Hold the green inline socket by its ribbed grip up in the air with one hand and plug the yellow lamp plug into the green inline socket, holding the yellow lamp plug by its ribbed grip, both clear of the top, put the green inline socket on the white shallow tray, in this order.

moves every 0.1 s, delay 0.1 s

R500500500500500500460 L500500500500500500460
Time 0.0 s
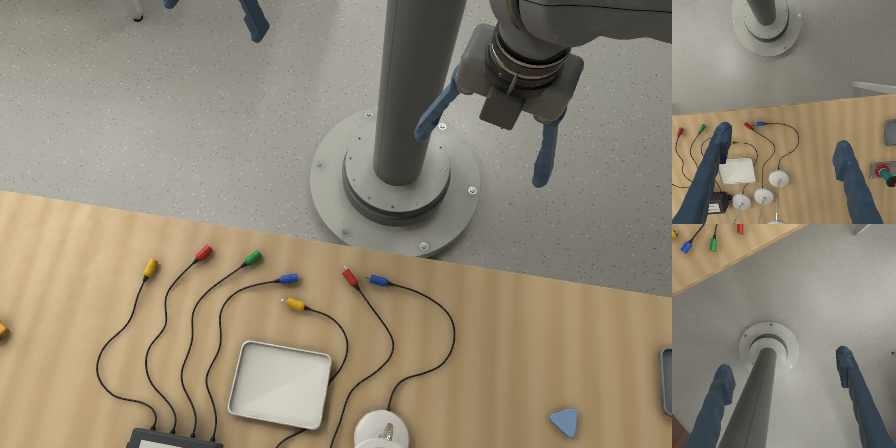C569 R457660388500600500409500543124e402603450 L541646327500600500591500458124e624588329

R500503496500505500460 L497504499499493500460
R500507490500514500460 L492509496498482501460
R501514482500525500500 L486517493497466501460
R501520475499536500460 L480524490495451501460
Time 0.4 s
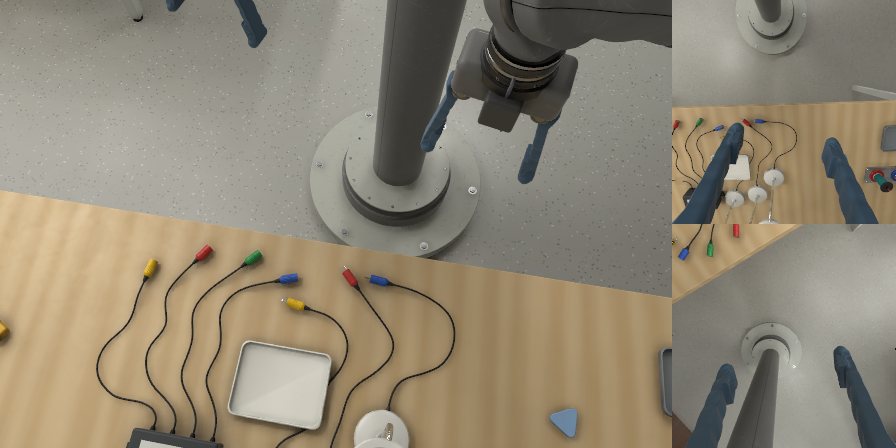C569 R457661386500600500413500550108e402604449 L539648326500600499595500468085e623588329

R502524471499543501460 L476529489494441500460
R502525468499547501460 L474531488494436500460
R502525467499548501460e510527472 L474532488494435499460
R501526467499549501474 L474532488494435498471
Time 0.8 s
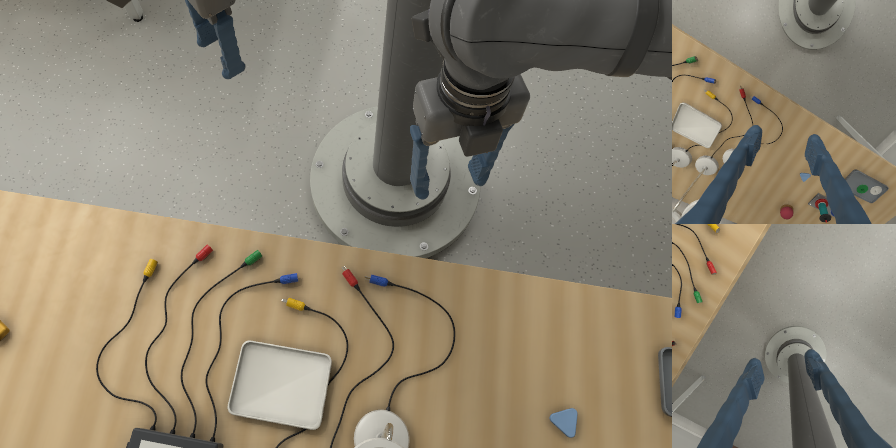C569 R458669377499600500447499585039e404609441 L532657323503600493595499533044e615590324

R501526467499549501500 L474532488494435496500
R501526467499549501500 L474532489495435496500e451509487
R502526467499548501500 L475532489496434495500
R502526467499548501500 L475532490497434495500
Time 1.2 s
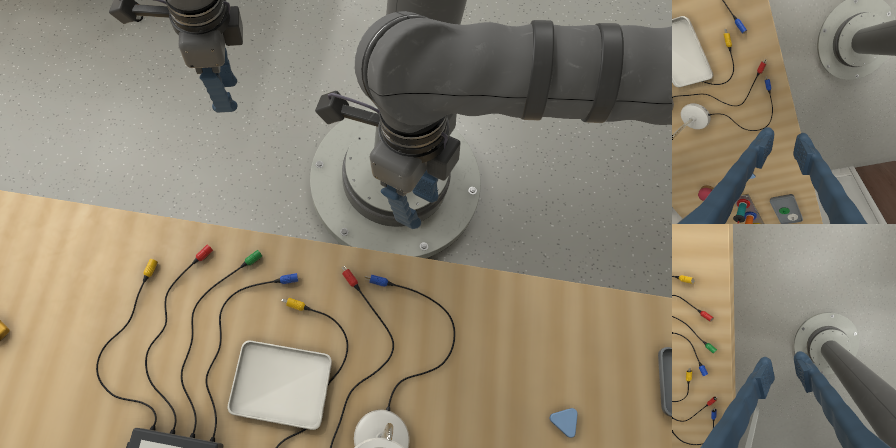C569 R459677366498600501500499600026e408618432 L523668318514599494547499588026e599592319

R502526467499548501500 L474532490498435494500
R502526467499549501500e518529477 L474532490499435494500
R502526468499549501500e520530478 L473532490501435494500
R502526468500549501500e522530478 L473532491502435495500
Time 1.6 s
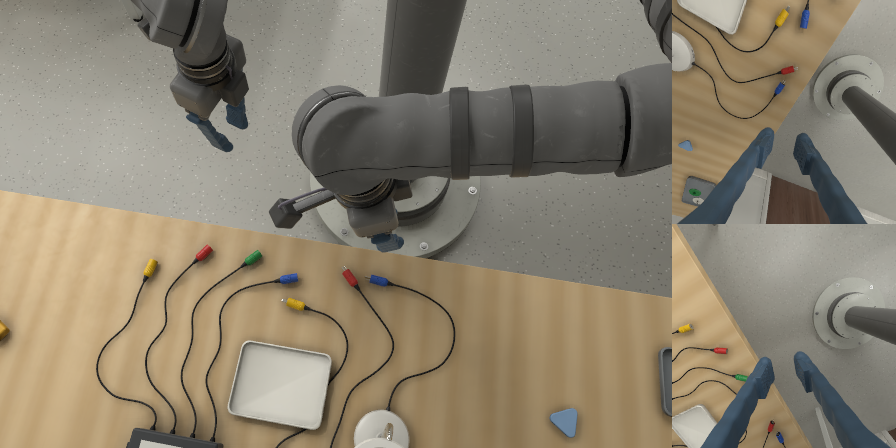C569 R460686355498600502553499585026e414626424 L515678315522597506474500597026e584599315

R502526468500548501500e523525478 L473532491503435495500
R502526467500548501500e523518478 L472532491504435496500
R502526467500548501500e523514479 L472532490505435497500
R502526467500548501500e524511479 L471532490505435498500
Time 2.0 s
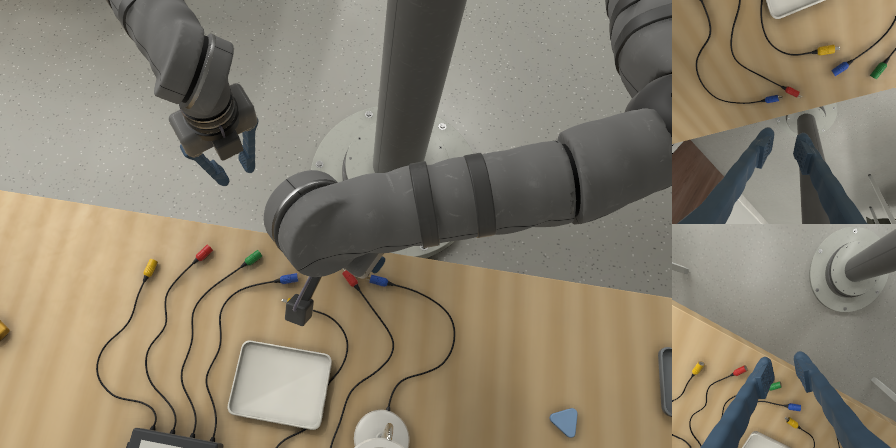C569 R460695344499600504590499544026e421635417 L506689312516595525415500553026e576611314

R502525467500548501500e525511479 L471532489506435499500
R502525467499548501500e526509480 L470532489506434501500
R502526467499549500500e528511480 L470532488506434502500
R502526467499549500500e530509480 L470531487505434503500
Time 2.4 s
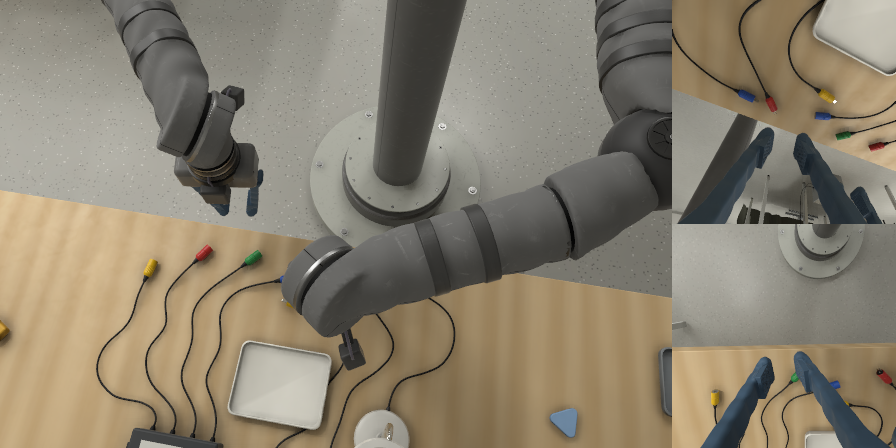C569 R461703334501600505600500490026e430638409 L496700308494593536402501482026e577625314

R502525468500547500500e532509480 L471529487505437504500
R502523470500543500500 L473527487504441505500
R502520474500537500500 L477523488502449505500
R501516479499530501500e525503487 L480518491501458505500
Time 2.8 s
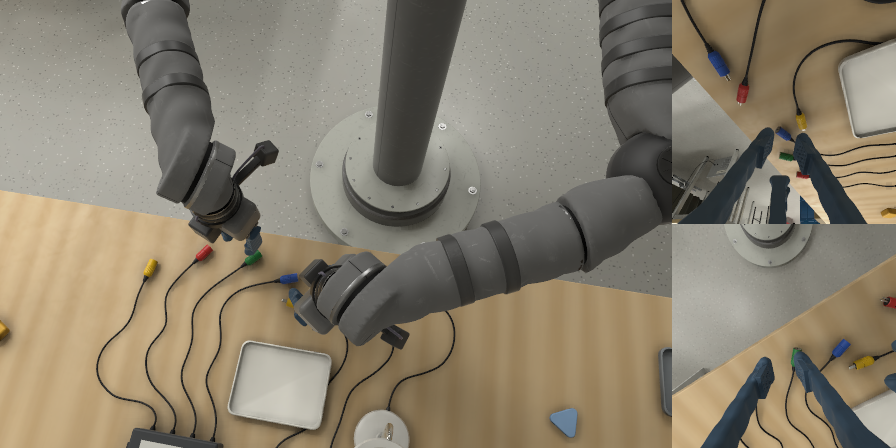C569 R462711323504600505581500441026e441641402 L487710304468591527437502422026e584638315

R500510485499521501500e516499491 L486511494500471504500
R500505492 L492505497500484503500
L497502498
hold
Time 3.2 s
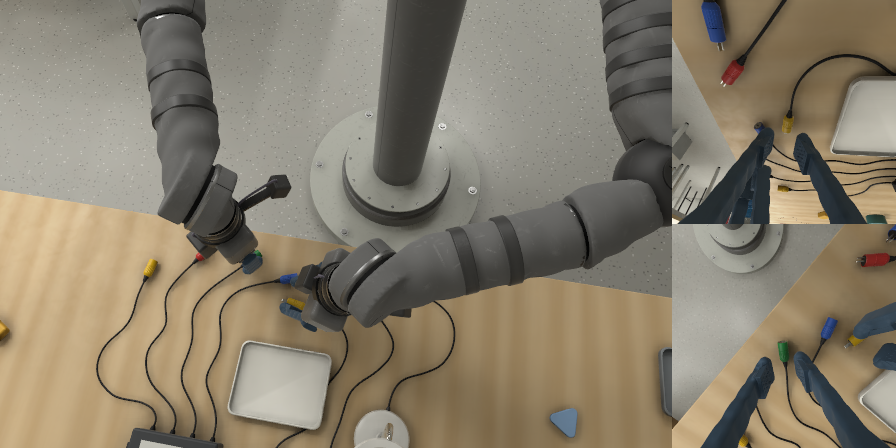C569 R463715319504600504565500424026e448642399 L483714302458589516465500406026e589643317

hold
hold
R500503500500501500496 L500503500500500500496
R500507500 L500506500
R500511500500502500500 L499511499
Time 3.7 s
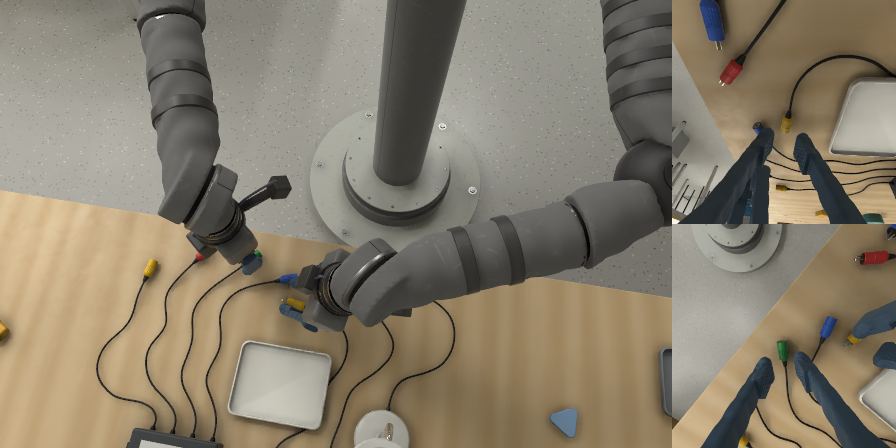C569 R462715319504600504564500424026e448642399 L483714302458589515466500406026e589644317

R499514500500502500500 L499514499500499500500
R500516500 L499516499
R500516500 L500516500
R500514500 L500513500
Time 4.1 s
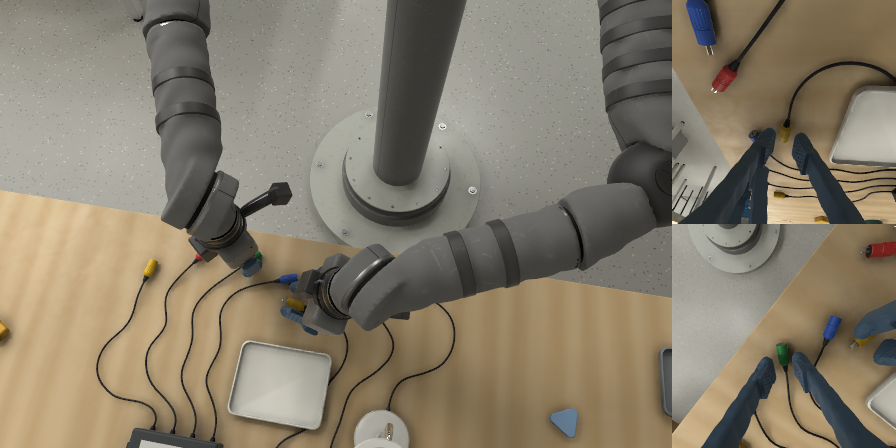C569 R462720319504600504563500422022e450644399 L482719301458589515467500406022e588646317

R500510500 L500510500
R500506500
L500503500
hold
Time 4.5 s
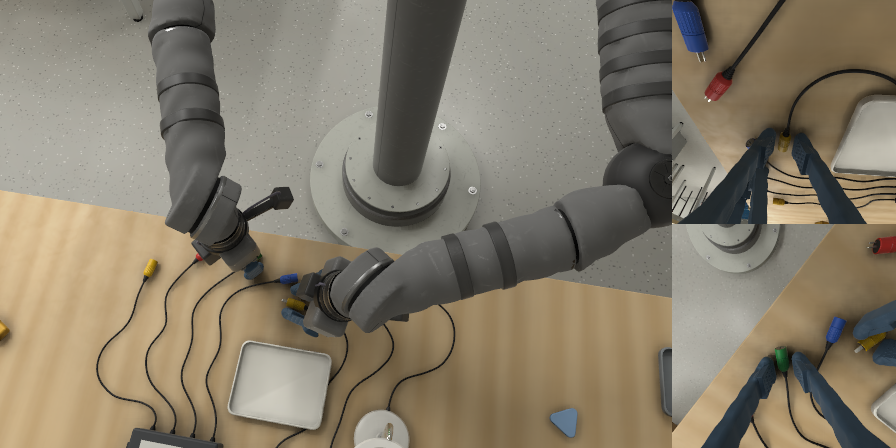C569 R462723319504600504563500422022e451646399 L482722301457589515467500406022e588648318

hold
R500502500500500500495 L500502500500500500495
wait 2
L500502500
hold
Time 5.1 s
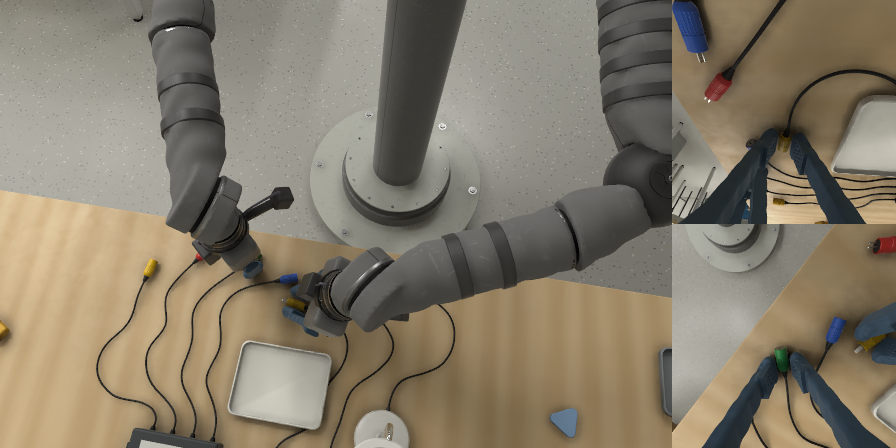C569 R462723319504600503563500422017e451646399 L482722301457589515467500406017e588648318

hold
R500502500500500500492 L500502500500500500491
R500502500500501500492 L500502500500500500491
R500501500500500500494 L500502500500500500494
R500501500500500500494 L500502500500500500494
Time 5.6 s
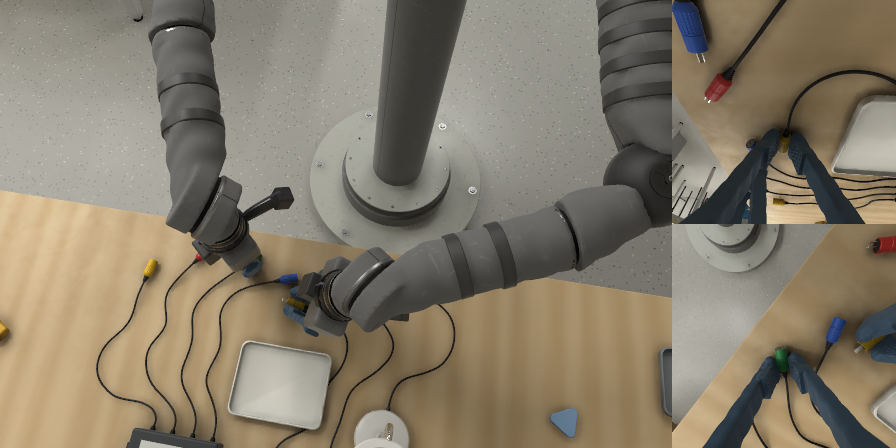C569 R462723319504600503563500422012e451646399 L482722302457589515467500406012e588648318

R500501500500500500494 L500502500500500500494
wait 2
R500490500500504498500 L500497499
R500477499499508496500 L501491498500501501500
R501461497498515493500 L502483496
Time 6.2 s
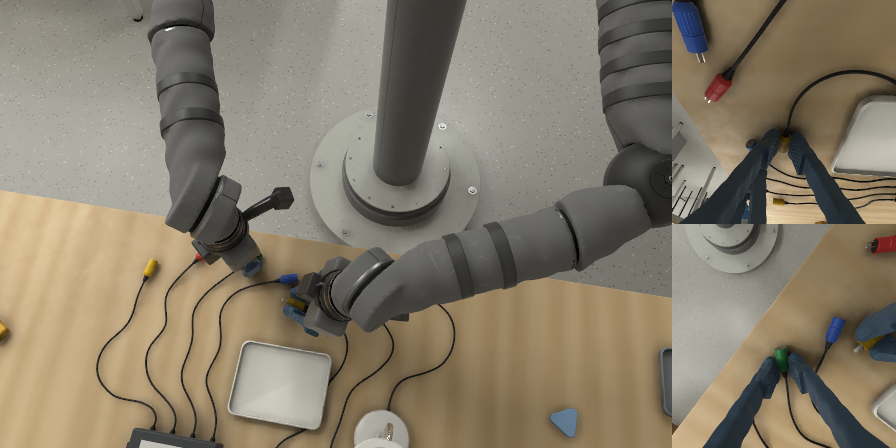C569 R462722319505600503561500421012e451646399 L482722301457589515467500406012e588648318

R503453495498521491500 L503477495500502502500
R506460490498526488500 L504474493500502502500
R509474486498529487500 L505473493500503502500
R512487483498530486500 L506474492500504503500
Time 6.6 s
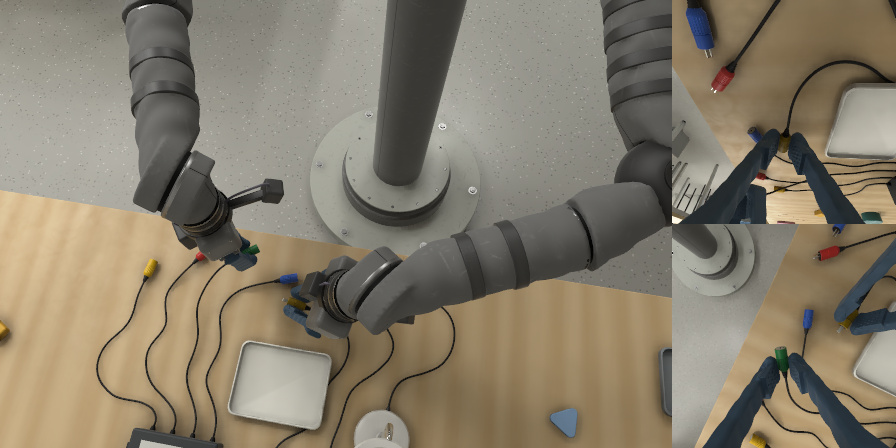C569 R464708317515599498540492409012e444642401 L483714300456588516465499406012e590645317

R513493481498531486500 L507475490500505505500
R513495480497531486500 L511478488500507506500
R512496479497531487500 L513481485500508508500
R512496479497531487500 L515485485500510509500
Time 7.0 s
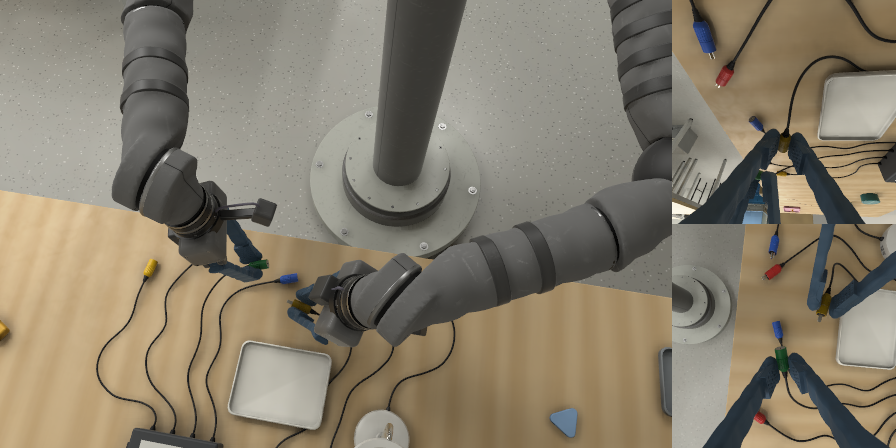C569 R468705310529595489505487401012e445644401 L486706296452586518459497409012e593642317

R511496480497531487500 L516487484500510510500
R511496481497529487500e501525510 L516489485500510509500
R510496483497526488500 L515490486500509508500
R509497485497522490500 L512492488500507507500
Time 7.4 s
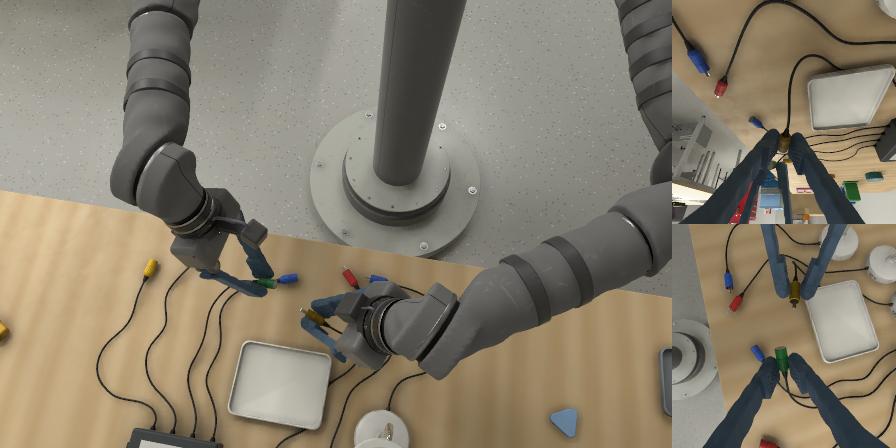C569 R472704304536590475469486406012e445650403 L491702291446581524450491414012e599642317

R507497488498517492500 L510494491500506506500
R504498493498511495500
L503498497
hold
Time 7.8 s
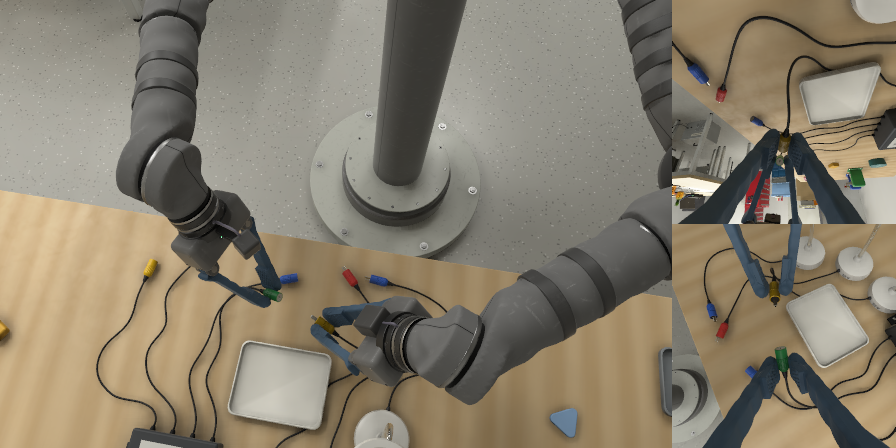C569 R474703300538586466451488414012e446656405 L495700289442577527445488417012e601642318

L500500500499500500500
hold
hold
hold
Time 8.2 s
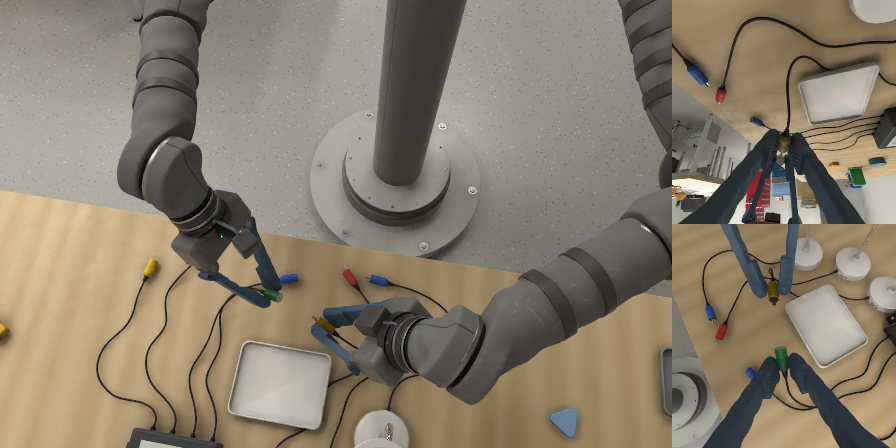C569 R474703300538586465450487414012e445657406 L495700289442577527445487418012e601642318

R501500499502502501500 L499500499496502503500
R502500499503505501500 L498500498490503507500
R504500498504508501500e501492496 L497500496483505512500
R504501498505510500500 L497500495478507515500
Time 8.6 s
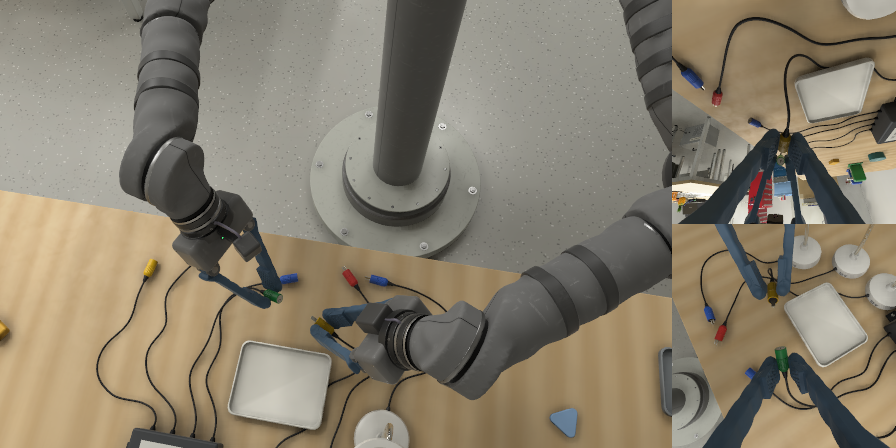C569 R474703300536587466447489416012e446656405 L494700288440576523444480420012e602642318

R505501498506511500500 L496500494475508517500
R505501498507511500500e504490493 L496499494474508518500
R505501499507511501500e504487492 L495499494473508519500
R504501499507511501500 L496498494473508519500
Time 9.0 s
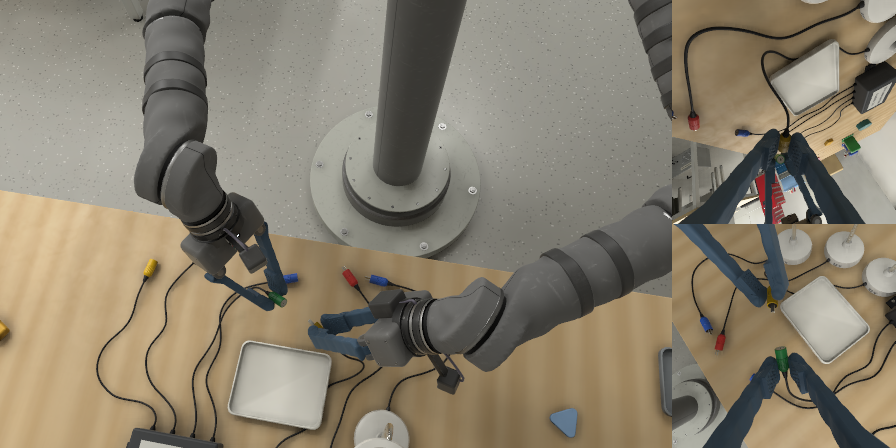C569 R476703299532589467437494422012e447654404 L493700286428569509443449435012e611645321

R504500498507512501500 L496499495473508519500
R505500498507512500500e508489491 L496498495473508519500
R506500498507512501500e508486491 L496499496474508519500
R505501498507511501500e508487491 L495499496473508519500
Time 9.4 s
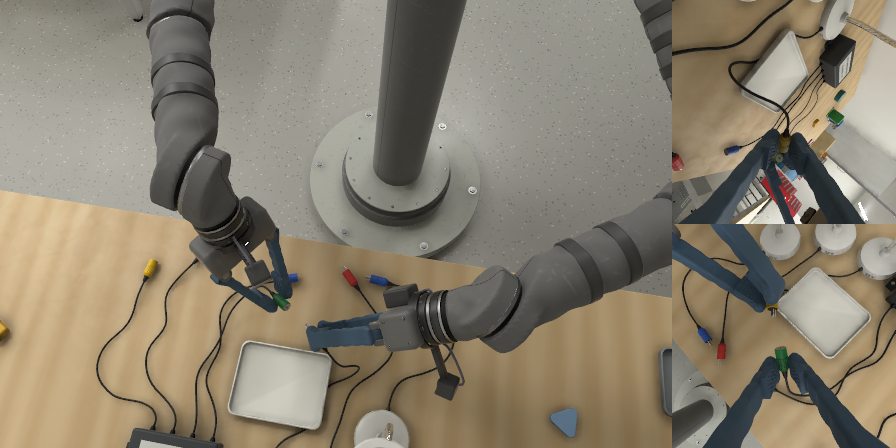C569 R478704299527592471428500431012e449650401 L491699285415553497452421461012e618650326

R505501499507511501500 L496499496473508518500
R505501498507511500500 L496499495473508518500
R504500499506511500500 L497498496475508517500
R505500498505510500500 L497499496477507516500
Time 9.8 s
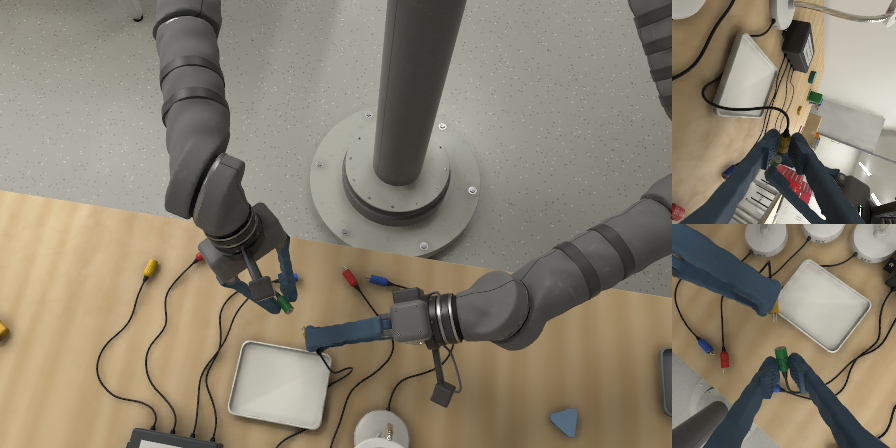C569 R479704298523594475419504441012e452646398 L490699283406534493467406492012e620661332

R504500499505509501500e508490493 L498499497480505514500
R503500499504507501500e507489494 L498499498484504511500
L498500501490502507500
L497501504
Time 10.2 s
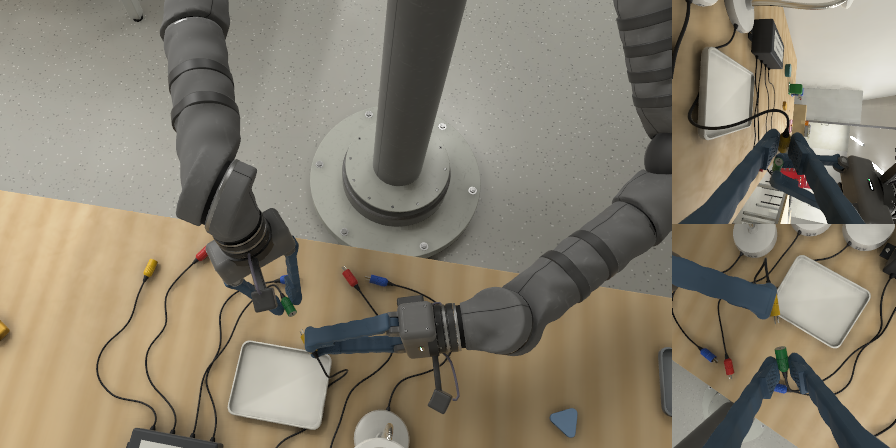C569 R481704298520595478414506450012e456643396 L489699282402518493481403515012e617674340

L497501506
L498501505
hold
L499500501
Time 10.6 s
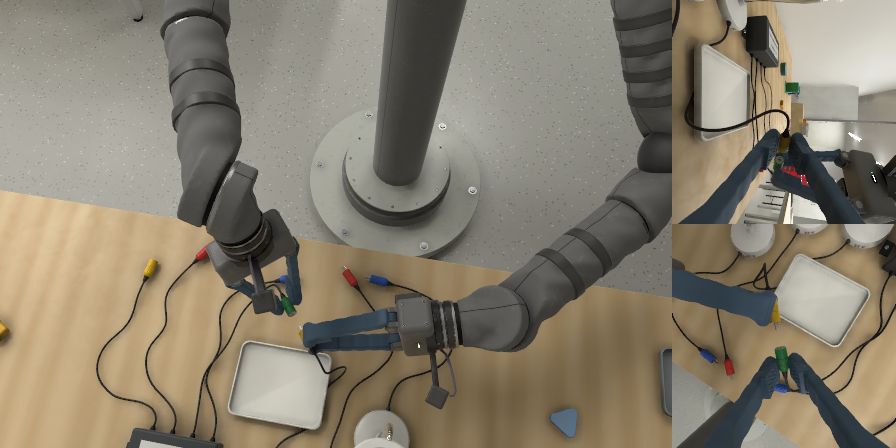C569 R480704298520596478413506450012e456642395 L489699284402516493483403517012e616677342

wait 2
L497502504500501500500
L495503508
L494504511
L494503510499500500500
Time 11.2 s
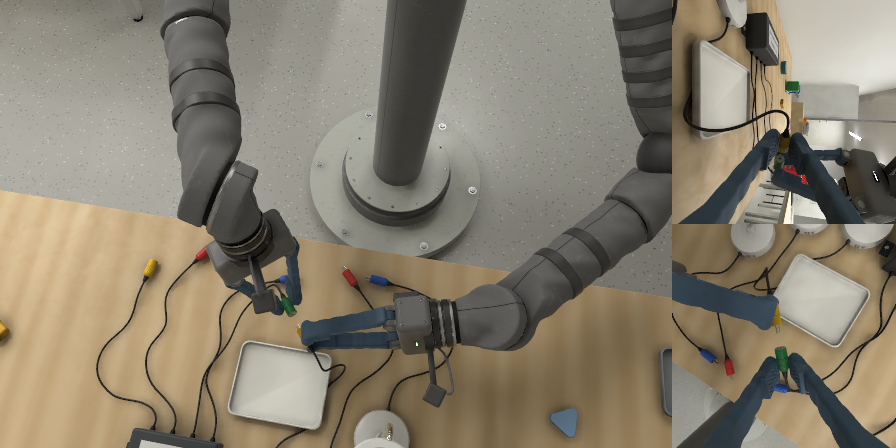C569 R480704298520596478413506450012e456642395 L488699285402516494483403517012e616677342

L495502509
L496501507
L498501505
L499501503
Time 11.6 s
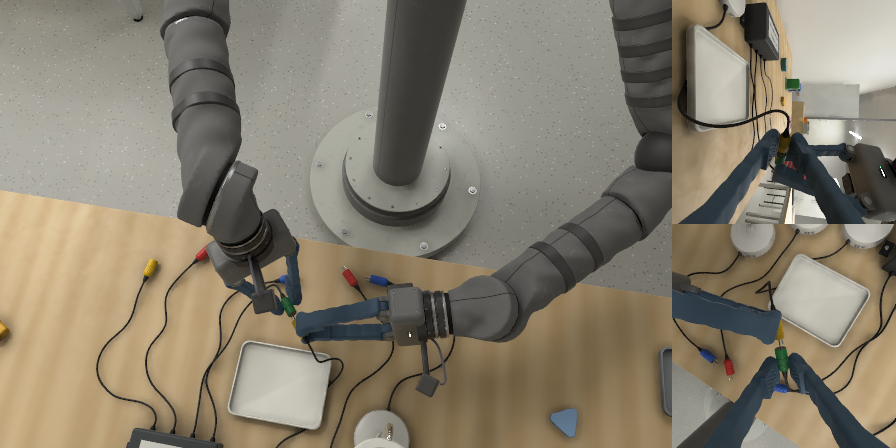C569 R480704298520596478413506450012e456642395 L486700288402516493483403518012e616678343

L499501502
L499501501
L499501501
L500501502
L499501503
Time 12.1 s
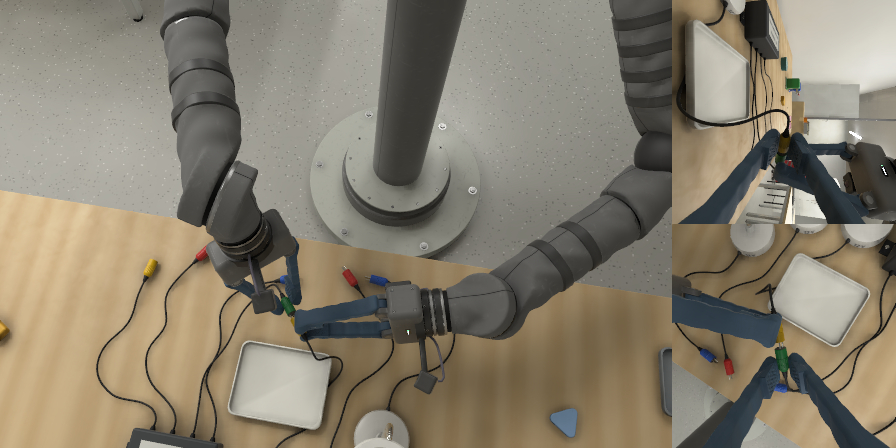C569 R480704298520596478413506450012e456642395 L485700288402516493483403518012e616679343

L498501505
hold
L498501504
hold
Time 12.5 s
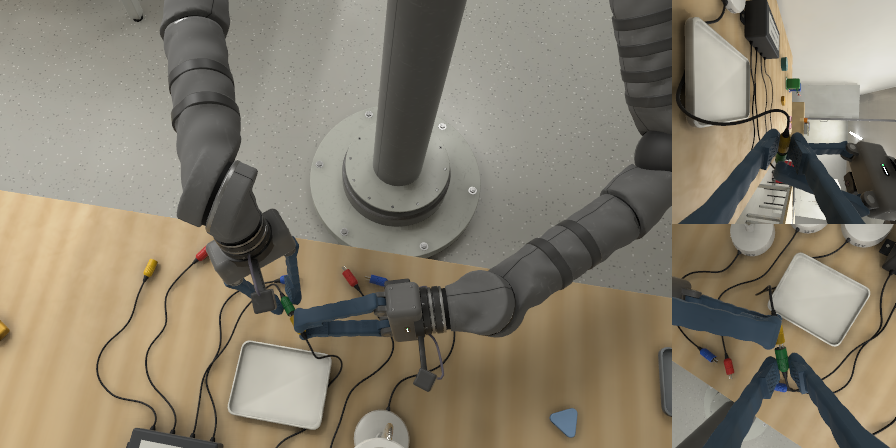C569 R480704298520596478413506450012e456642395 L485700289402516493483403518012e616679343

hold
L497501506501501500500
L496502508
L495503510502502500500
L494504511502502501500
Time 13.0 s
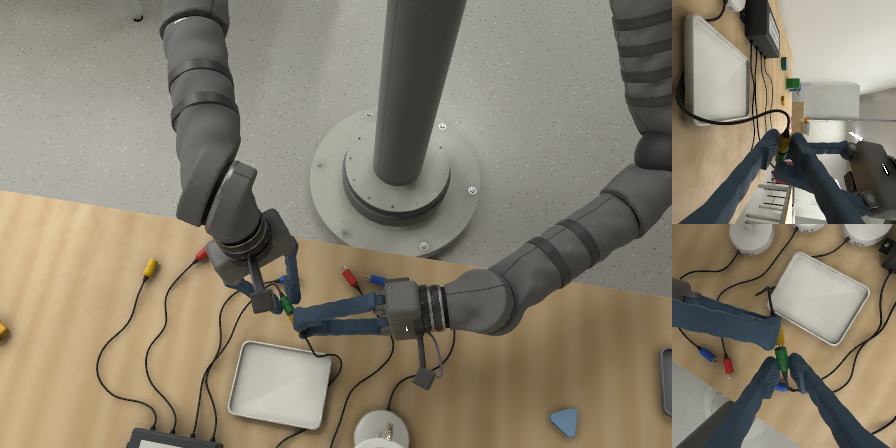C569 R480704299519596478413506451012e456642395 L485701290402516493483403518012e616679343

hold
L495503510
L496502509
hold
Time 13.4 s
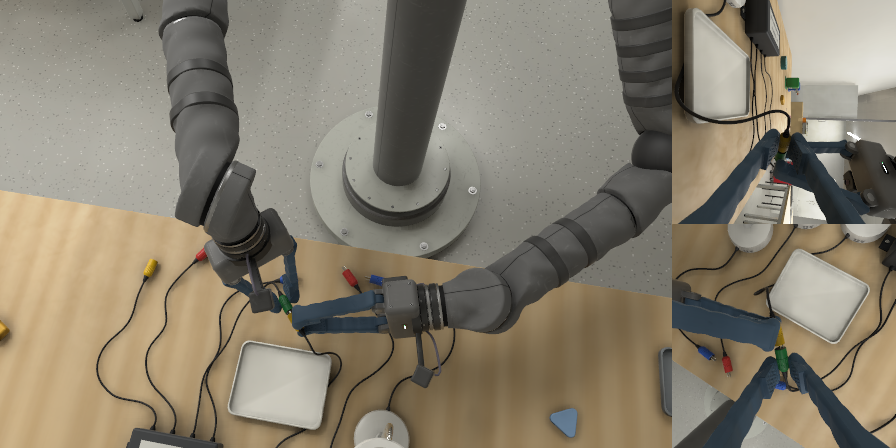C569 R479705299519596479413507451012e456642396 L484701290401515493484403517012e616680344

hold
L495503509502503500500
L493504510
hold
hold
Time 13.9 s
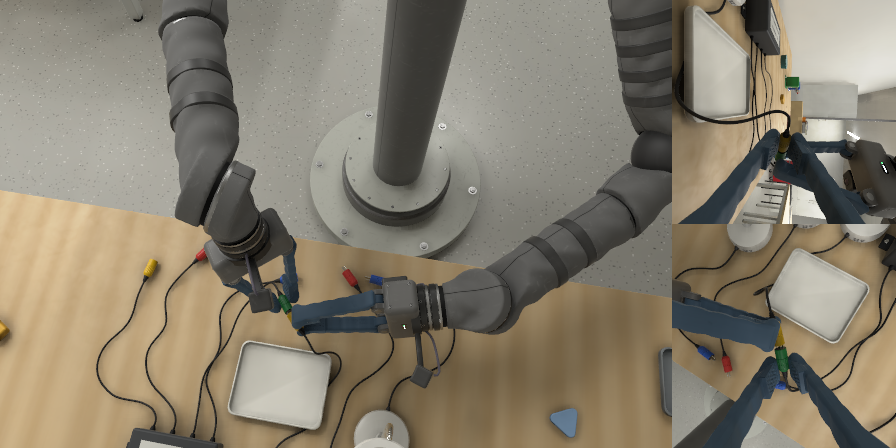C569 R479705299519596479413506451012e455642396 L484701291401515493484403517012e615680344

L495503509501503500500
hold
hold
L495502509
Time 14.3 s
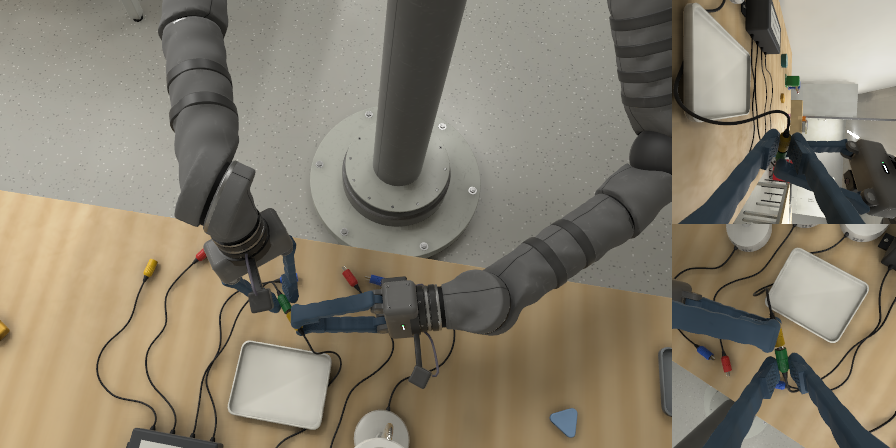C569 R479705299519596479413506451012e455642396 L484701291401515494484403517012e615680344

L494503509
L492503510
L492504511
hold
L495503508
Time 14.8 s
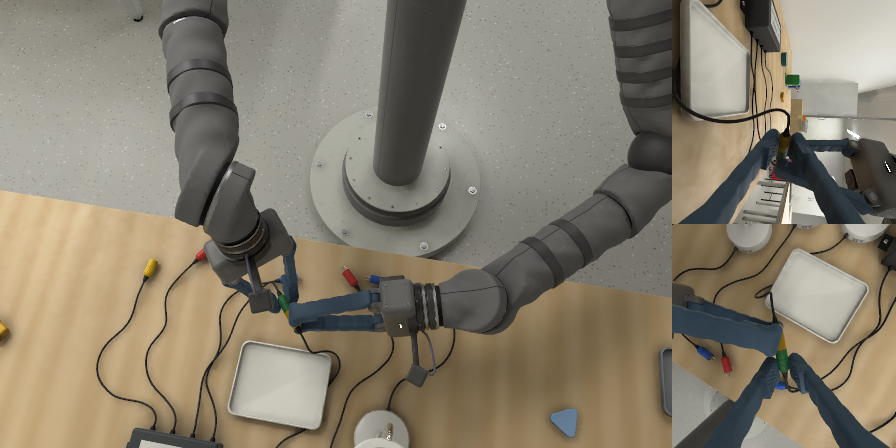C569 R479705299519596479413506451012e456642396 L483702291401515495484403517012e614680344

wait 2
L499500504500501499500
L502498500
L504497496499500499500
L505497495
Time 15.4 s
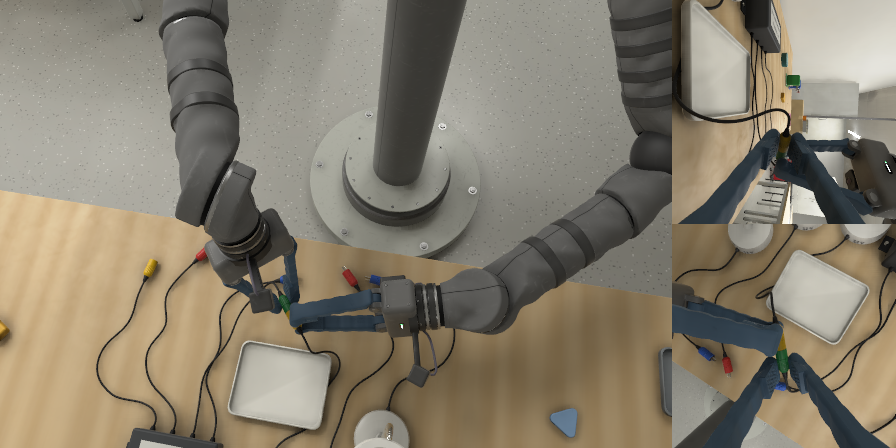C569 R480704299519596478413506451012e456642396 L484701291401516494484403517012e615680344

L503498495499499499500
hold
L501499497
hold
